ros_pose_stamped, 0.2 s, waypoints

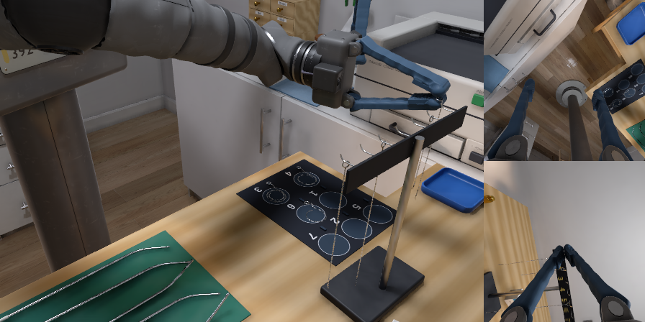R 676 173 252, 100 1 0, 0 0 100, 0. L 444 466 189, 0 0 -100, 44 -90 0, 124. Camera 786 -373 477, -51 67 -54, 80 60 -1
right_pose: {position: {x: 0.6762, y: 0.1729, z: 0.2518}, orientation: {x: 0.497, y: 0.504, z: 0.501, w: 0.498}}
right_gripper: {position: 0.0002}
left_pose: {position: {x: 0.4444, y: 0.4656, z: 0.1894}, orientation: {x: -0.975, y: -0.224, z: -0.001, w: 0.001}}
left_gripper: {position: 0.1240}

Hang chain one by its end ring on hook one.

right_pose: {position: {x: 0.6802, y: 0.1709, z: 0.2458}, orientation: {x: 0.500, y: 0.503, z: 0.504, w: 0.493}}
right_gripper: {position: 0.0007}
left_pose: {position: {x: 0.4444, y: 0.4654, z: 0.1896}, orientation: {x: -0.975, y: -0.223, z: -0.001, w: 0.001}}
